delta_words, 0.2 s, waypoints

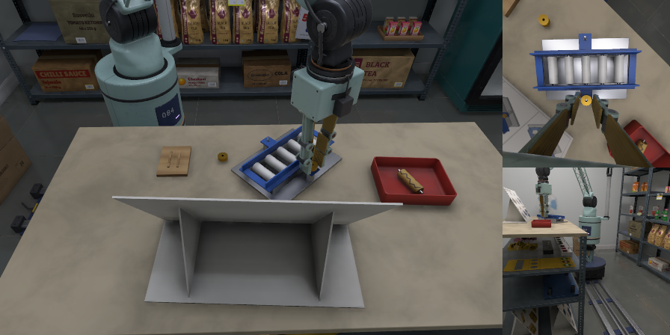R 154 573 596, 0 100 0, 82 0 57, 32. Base. Camera 1495, 0 71 70, 100 -1 0

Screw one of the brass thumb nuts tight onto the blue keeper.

R near 1 cw 1 close 13 B500500500
